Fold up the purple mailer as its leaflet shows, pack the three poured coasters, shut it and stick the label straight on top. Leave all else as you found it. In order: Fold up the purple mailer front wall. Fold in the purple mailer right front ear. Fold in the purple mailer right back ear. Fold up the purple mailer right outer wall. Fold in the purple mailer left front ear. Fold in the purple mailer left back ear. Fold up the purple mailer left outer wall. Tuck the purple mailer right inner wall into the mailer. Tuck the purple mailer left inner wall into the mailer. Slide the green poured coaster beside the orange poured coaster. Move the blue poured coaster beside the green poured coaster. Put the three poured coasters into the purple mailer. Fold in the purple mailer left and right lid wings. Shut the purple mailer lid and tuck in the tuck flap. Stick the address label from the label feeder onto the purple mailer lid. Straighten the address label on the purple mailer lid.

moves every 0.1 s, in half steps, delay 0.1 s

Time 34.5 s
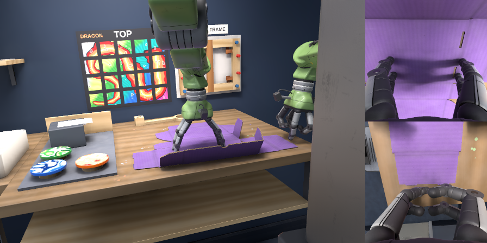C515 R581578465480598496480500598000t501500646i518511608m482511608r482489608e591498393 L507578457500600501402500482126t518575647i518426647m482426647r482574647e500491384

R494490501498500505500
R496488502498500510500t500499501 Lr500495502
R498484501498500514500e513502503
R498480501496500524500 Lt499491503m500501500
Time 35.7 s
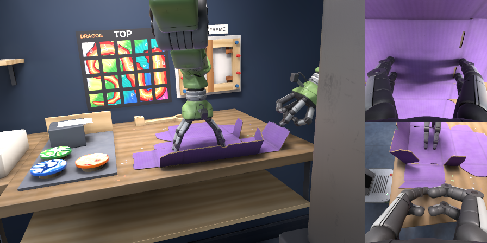C515 R573565463428569494480488597000t500500647i518511608m482511608r482489608e602495397 L508578457500600501402500482126t518575646i518426647m482426646r482574646e499492384

R482446500531462487500
R493454499547446486500 Li500508503m500501501
R497472499556434492500
R500482500558430496500
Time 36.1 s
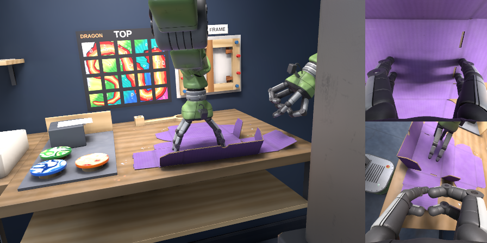C515 R570556462434575492450465579000t501500647i518511608m482511608r482489608e598496393 L507578457500600501402500482126t518574647i518426646m482426646r482574647e500492384

R500486500558430496500t500500499
R502488499559430498500
R502488499559430498500
R500486500559430498500
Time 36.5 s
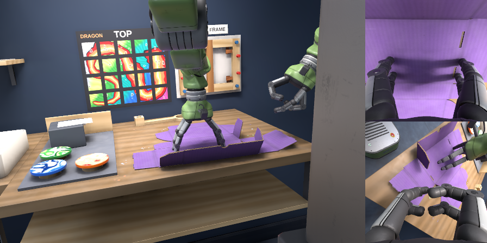C515 R570553462440580494422443524000t501500646i518511608m482511608r482489608e597499390 L507578457500600501402500482126t518574647i518426646m482426647r482574647e499492384

R500488500552438497500 Lt500492503
R500496500530464498500
hold
hold
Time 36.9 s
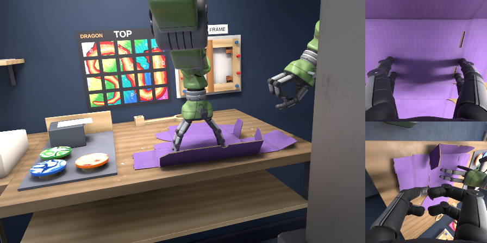C515 R571551462443582498421444478000t501500646i518511608m482511608r482489608e596501387 L507578457500600501402500482126t518574647i518426647m482426647r482574647e500492384

R499500503500500500500
Rt501494503i500502507m500501507r500499507
Rt506474507i500513525m500513525r500487525
R498502501t511451507i500539538m500539538r500461538
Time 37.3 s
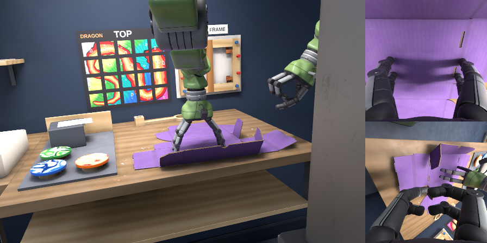C515 R571550462443582498421444477005t502492650i518513617m482513617r482487617e596501387 L507578457500600501402500482126t519574647i518426647m482426647r482574647e500492384

Rt512440500i500556531m500556531r500444531
Rt510452494i500550514m500550514r500450514 Lr500495502
Rt506471492m500529501r500471501
Rt505488495i500512498m500512498r500488498 Lt499492503
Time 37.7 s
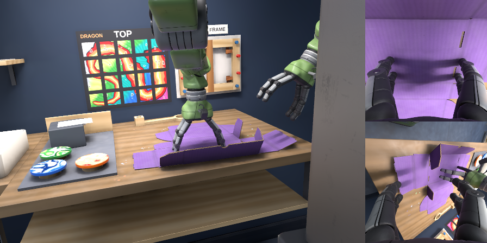C515 R571551462442582498421444477123t515431649i518570647m482570647r482430647e596501387 L507578457500600501402500482126t519574647i518426647m482426647r482574647e500492384

hold
R499502503
R505538502497498513500
R513586505493496530500 Lm500502501
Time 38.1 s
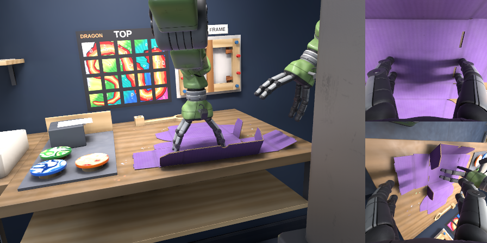C515 R571553462440580497423441477126t518426646i518574646m482574646r482426646e597501388 L507578457500600501402500482126t518574647i518426647m482426647r482574647e500492384

R486584498492496542500
R437542489492496546500 Lt500493502
R419512484494498534500
R427502487497500517500r500502501 Lr500495502
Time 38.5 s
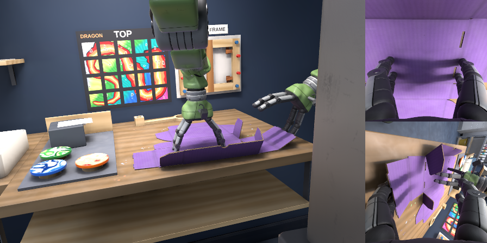C515 R561563460419558490444420480126t518426646i518574646m482574646r482425646e599501395 L508578457500600501402500482126t519575646i518426647m482426647r482574646e499492384

R446498489
R461492493500500496500
R464482495503500487500
R462468496503502479500t501500501r500504502 Lt499492503
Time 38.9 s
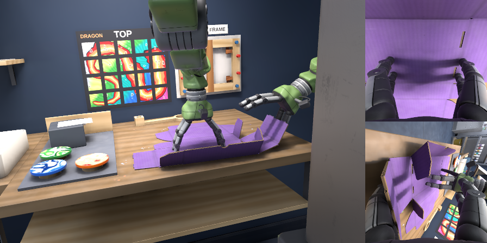C515 R553561458421561491442421479126t518426646i518574646m482574646r482423645e595503390 L508578457500600501402500482126t519575646i518426647m482426647r482574646e499492384

R460462495503502483500r500505502
R457462494 Li500507503
R454468493r500505502 Lm500501500
R454474493500500500500t500501500r500505502
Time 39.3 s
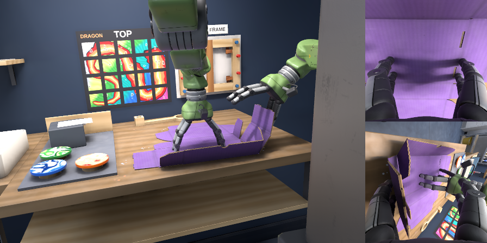C515 R544554456426567492436426479126t519425647i518574646m482574646r482424646e590504385 L507578457500600501402500482126t518574646i518426647m482426647r482574647e500492384

R482492500r500506502 Lt499492503
R524512508
R558508514503502487500
R572488516506504466500
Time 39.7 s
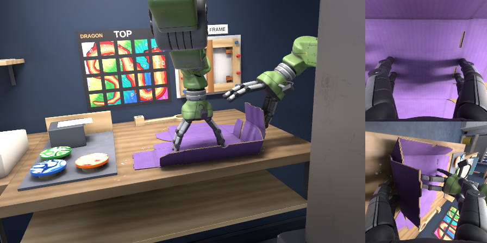C515 R547554457428569493433429479126t519426647i518574646m482574646r482428647e591504384 L507578457500600501402500482126t518574647i518426647m482426646r482574647e500492384

R552452515509504451500r500502501
R517422507510506444500r500498500
R495430503508504458500r500497499
R494468501504502480500r500497499 Lm500501501
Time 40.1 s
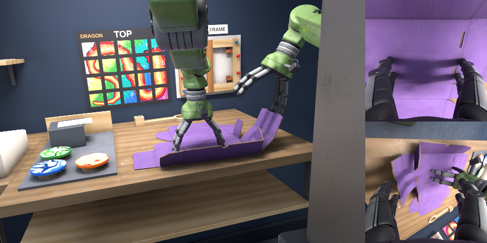C515 R554542458455589502413457477126t519426647i518574646m482574646r482428648e588500383 L507578457500600501402500482126t518574647i518426647m482426646r482574647e500492384

R499496503
Lr500495502
Lm500502501
hold
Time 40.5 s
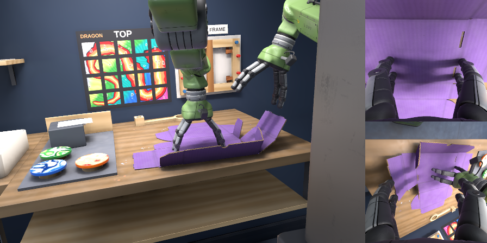C515 R554541459457590502412459477126t519426647i518574646m482574646r482426647e587499383 L507578457500600501402500482126t518574647i518426647m482426647r482574647e499492384

L496520488
L491480491498500501500i500508502
R491502504497506495500 L484434495r500495501
R473500509490524480500 L479398499502498499500t501500500i500502500r500499500
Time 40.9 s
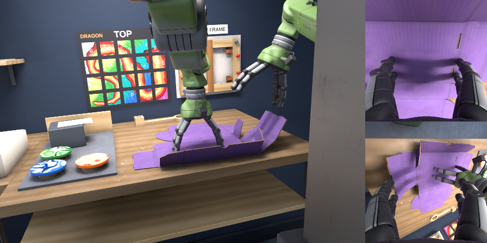C515 R553542460458591501411460479126t519426647i518574646m482574646r482426647e587499383 L506573456500600499402500482118t518567649i518433649m482427647r482570648e499492381

R453500512486540467500 L470394484500498496500t501505498i500495498m500499499r500504498
R438506515487544460500 L455420453495498489500t501506497i500493498
R427512514489532459500 L440450429492498484500t500505498r500504499
R415520504496502464500 L436484416493498481500
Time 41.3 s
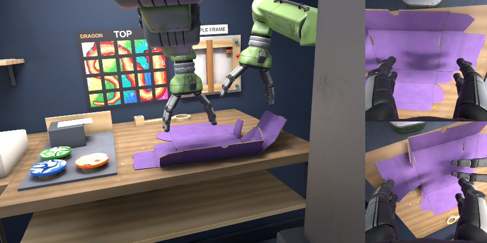C515 R542543463485599500402485508126t519426647i518574646m482574646r482426647e575493390 L498556448506600498402506480126t518573647i518427647m482426646r482573647e494490372

R411534492502474472500 L435500409492498479500
R425556483505460482500e463496507 L437508404490498480500e467522434
R446572482504460489500e477498498 L439506403492498479500e472520438
R473588486503474496500 L439506403492500479500
